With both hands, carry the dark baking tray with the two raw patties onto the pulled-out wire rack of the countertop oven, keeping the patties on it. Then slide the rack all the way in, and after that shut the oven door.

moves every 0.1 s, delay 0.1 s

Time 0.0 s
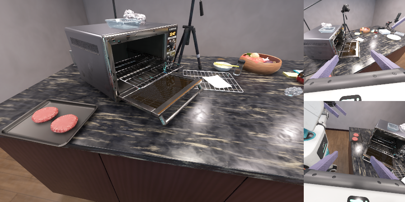C536 R561501292422555531535496594128e636526234 L452500295556540572581489443128e365530248

hold
R498502500 L502501504499501500500
R495504501498500501493 L504502509498502499493
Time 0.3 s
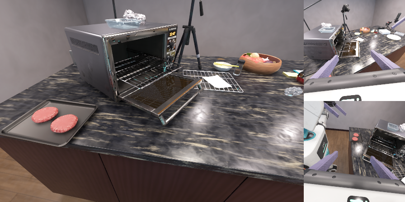C536 R560502292422555531535496594128e636526235 L452500295557540572581489443128e365530248

R489509503496501504500 L507505519496505497500
R481515504495501506486 L512508531494508496493
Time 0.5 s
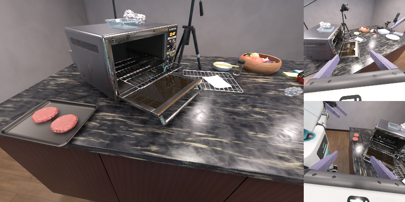C536 R558504292421554530535500594128e636527234 L454501299560541569579485440121e365531250

R475521505493501507500 L516511539493510495500
R471524506491501509491 L517512543492511493491
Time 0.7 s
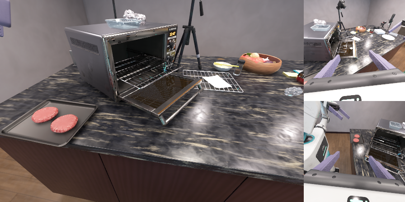C536 R554507293419552529536504593114e637528234 L457503305565543563575481436114e366532250

R466527507490501511500 L516515543492511491500
R463530508490502512490 L514518542492510489490
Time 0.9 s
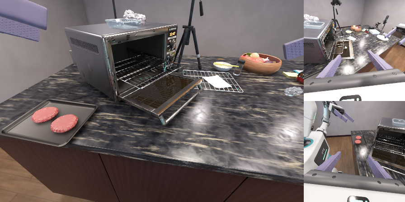C536 R547512294416548526536514592105e637531233 L460506315573543554567472432105e366531250

R462531509490502512500 L511519537493509487500
R461531510490502513491 L507520531494508486491
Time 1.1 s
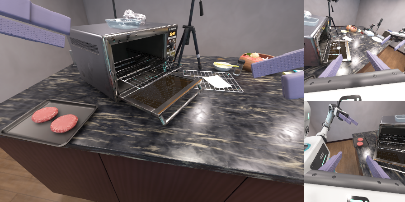C536 R538519296412542523536525590095e637533233 L463511324580539545559462429095e366529250

R459532511490502514500 L502522525495506486500
R459532510490502514491e497513513 L498523519496503485491e506562522
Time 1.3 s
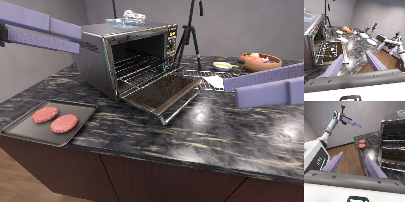C536 R530526298409534521534535587086e637536234 L464515330586532539550453428086e366531253

R459532510490502513500 L495525512496502485500e513577520
R459532510490503513492 L490527506495501485492
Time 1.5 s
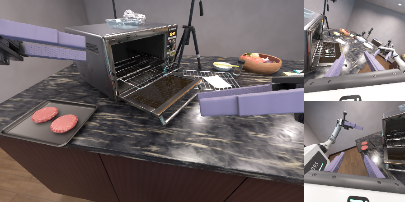C536 R518535301405524520530548583077e636541240 L463522334591521535541443428077e369553259

R459532509489503513500 L486528501495499485500
R459531508489503512492 L483530497495498485492
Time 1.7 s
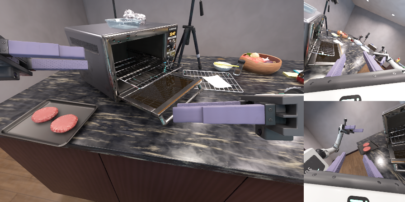C536 R509542303403516520526558578069e633546245 L460528334593511535534436431069e373569257

R459531509489503512500 L480531495494497485500
R459531509489504511495 L477532493494496486496
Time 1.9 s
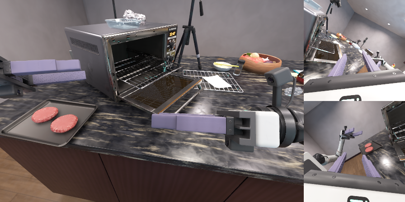C536 R502547304403511521523564573061e632549249 L457533334593504536529431433061e376575255

R459532508488505510500 L475533491494495486500
R458532507488505510500 L473534490493494487500
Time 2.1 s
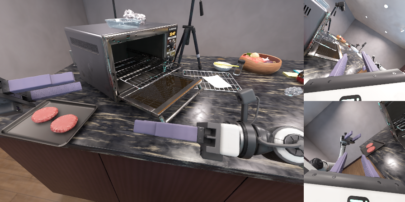C536 R491556307403503524518574564056e624557259 L450543331591493541522424439057e386591242

R457532507488505509500 L472535490492493488500
R458532507488506508500 L471536490491492488500
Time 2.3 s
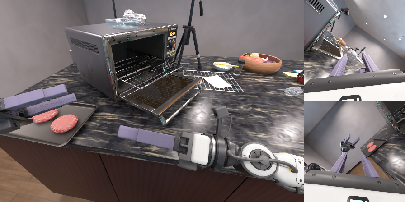C536 R483561308403499526515580558056e621561262 L445549330588488545519420443057e389595238

R458532506488507507500 L469537490491491489500
R457532506488507507500 L468537491491490490500
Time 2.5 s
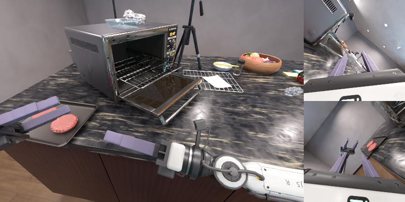C536 R474568309405496531512586550056e613566269 L438557327584484552514415450057e396599228

R457531506488507507500 L468537492490490490500
R458530505487508506500 L468538493489489491500
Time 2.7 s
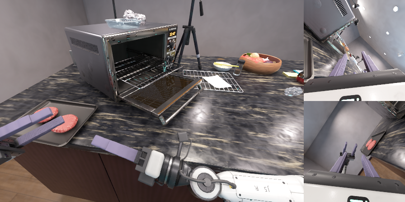C536 R462576310408493537508592539056e599577274 L429567325576481562510409460057e404602216

R460529503487508505500 L468538495489488492500
R461529503488508504500 L468536496489488493500
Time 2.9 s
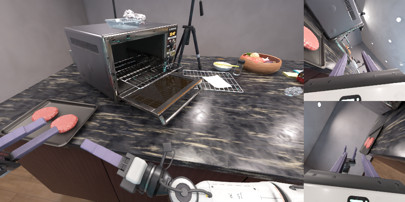C536 R453583311410493544506595529056e588584275 L422576323569482570508405468057e409602210

R463527503489509504500 L470535496489488494500
R465525502490509504500 L471534497489488495500
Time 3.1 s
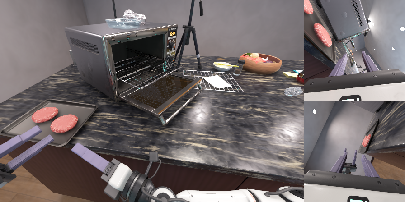C536 R445589312414494550505598520056e578590273 L415583322561485578506403477057e412602205

R467523501490508503500 L473532498489489496500
R469522501490508503500 L474530499489489496500
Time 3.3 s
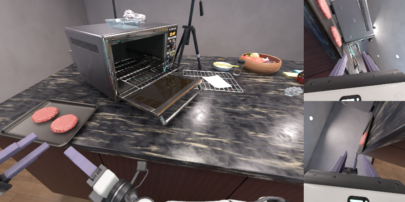C536 R437594312417495556503599513056e568595270 L409591322553490584504401486057e413601202

R473520501492507502500 L477527499491489497500
R477517501493506502500 L480523499492491497500
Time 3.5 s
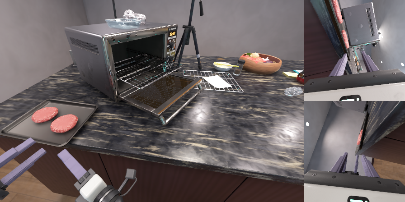C536 R431598312420497560501600506056e560599266 L404597322546495589502400493057e415600200

R483512501494505501500 L486517500494493498500
R490508500496503500500 L491511500496496499500
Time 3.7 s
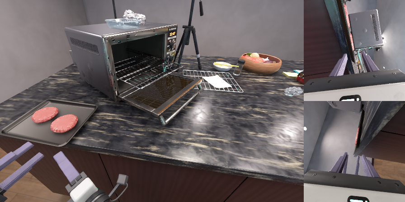C536 R428601312422499563500600502056e556600265 L401600322542498591501400497057e415600199

R496504500 L496505500498498500500
L499501500499499500500
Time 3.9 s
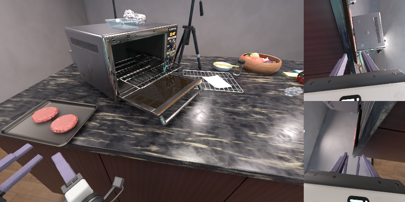C536 R426602312424500565500600500056e553601263 L399602322540500592500400500057e416599198

R499500500500500500500 L500500500
hold
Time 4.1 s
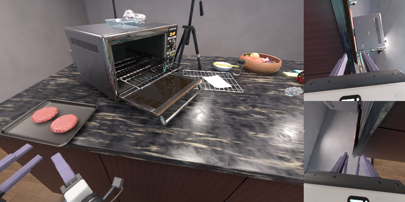C536 R426602312424500565500600500056e552601263 L399602321539500592500400500057e416599198

hold
Le496497498
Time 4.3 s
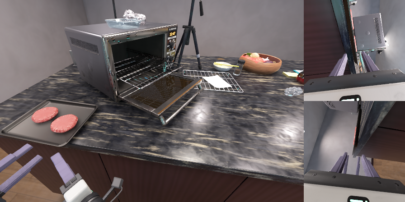C536 R426602312424500565500600500056e552601263 L399602322539500592500400500057e416599198

Le488489493
Le481483490
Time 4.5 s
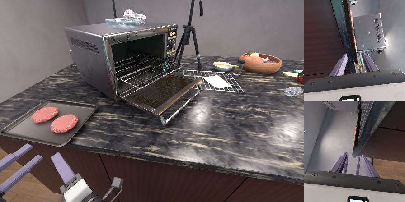C536 R426602312424500565500600500056e552601263 L399602322539500592500400500057e415598197

Le480482490
L500500500e486487493
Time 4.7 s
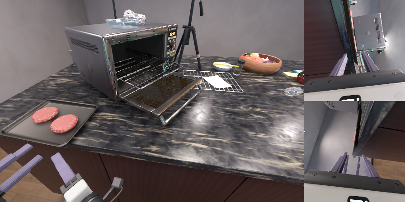C536 R426602312424500565500600500056e552601263 L399602322539500592500400500057e411595195

Le494494497
hold
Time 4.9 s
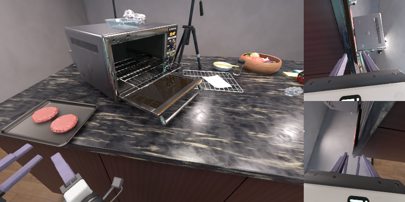C536 R426602312424500565500600500056e552601263 L399602322539500592500400500057e407591194

hold
L501500504500500500496
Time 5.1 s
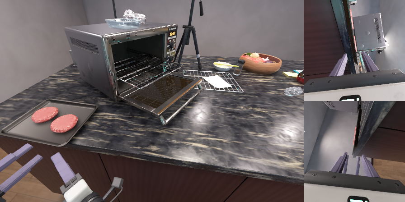C536 R426602312424500565500600500056e552601263 L399602322539500592500400500057e407591193

L502500509500500500488
L503500516
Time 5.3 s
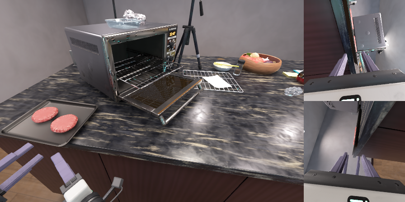C536 R426602312424500565500600500056e552601263 L399602323539500592500400500057e407591194

L503501522500500500483
L503501522
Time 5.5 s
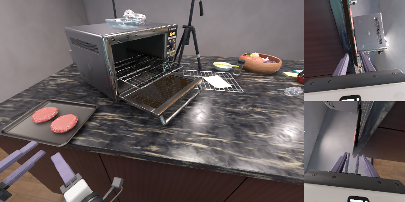C536 R426602312424500565500600500056e552601263 L400602327539500592500400500039e405592196

L503501518500499500488
L502500510
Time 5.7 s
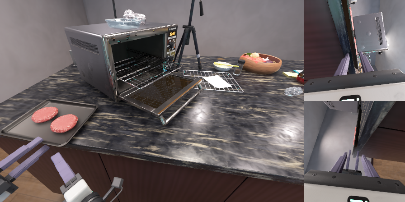C536 R426602312424500565500600500056e552601263 L401602332539500592500400500027e403594201

L501500504
hold
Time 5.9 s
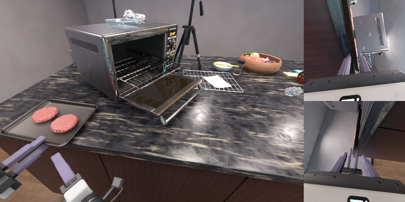C536 R426602312424500565500600500056e552601263 L401602333539500592500400500027e403594202

hold
L500500500500500500473
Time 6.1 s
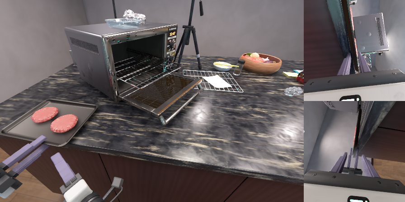C536 R426602312424500565500600500056e552601263 L401602334539500592500400500027e403594202

hold
hold
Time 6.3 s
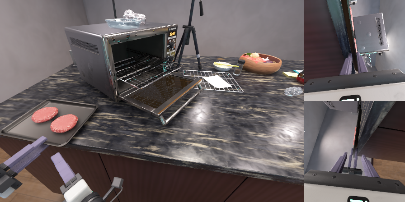C536 R426602312424500565500600500056e552601263 L401602334539500592500400500018e403594202

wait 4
L501500500
L502500499
L507500497500499500500
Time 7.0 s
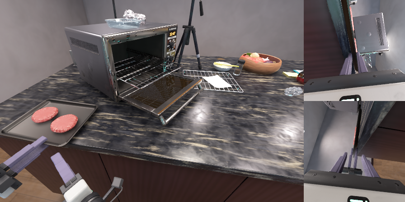C536 R426602312424500565500600500056e552601263 L401602334539500592500400500018e402594202

L512500494500498500500
L516500492500497500500
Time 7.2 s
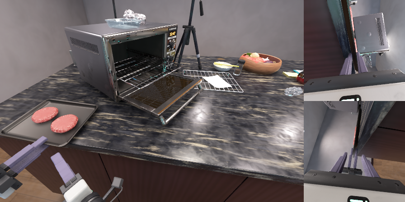C536 R426602312424500565500600500056e552601263 L403602333537500593500400500018e405594199

L519499491500496500500
L521499490501496500500
